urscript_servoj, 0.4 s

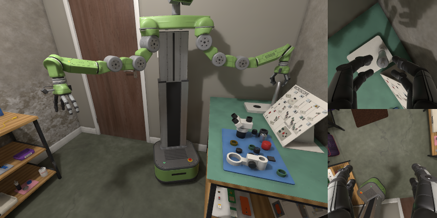R joints 58 44 39 20 145 123 -154, 432 -696 998, 15 2 -99, -58 -81 -10, 126, tips 18 -74 147, 18 74 147, -18 74 147, -18 -74 147. L joints 77 44 24 44 125 132 -95, 186 803 998, -9 14 -99, 83 55 0, 42, tips 18 29 147, 18 -29 147, -18 -28 146, -18 29 147. Torso joints 732. Base. Camera 1266 -223 1348, -90 9 -42, 11 99 -3
servoj([1.0156, 0.7739, 0.6751, 0.3465, 2.5327, 2.1541, -2.6820]) # right
rq_move(0) # right
set_thumb([0.018, -0.074, 0.147]) # right
set_index([0.018, 0.074, 0.147]) # right
set_middle([-0.018, 0.074, 0.147]) # right
set_ring([-0.018, -0.074, 0.147]) # right
servoj([1.3515, 0.7693, 0.4152, 0.7649, 2.1757, 2.3042, -1.6494]) # left
rq_move(171) # left
set_thumb([0.018, 0.029, 0.147]) # left
set_index([0.018, -0.029, 0.147]) # left
set_middle([-0.018, -0.028, 0.146]) # left
set_ring([-0.018, 0.029, 0.147]) # left
set_torso([0.732])
set_base([0.000, 0.000, 0.0000])

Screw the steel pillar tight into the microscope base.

servoj([1.0163, 0.7740, 0.6757, 0.3458, 2.5326, 2.1554, -2.6834]) # right
servoj([1.2068, 0.4394, 0.4471, 1.1273, 1.9977, 1.9139, -1.3686]) # left
rq_move(172) # left
set_thumb([0.019, 0.029, 0.147]) # left
set_ring([-0.018, 0.028, 0.147]) # left
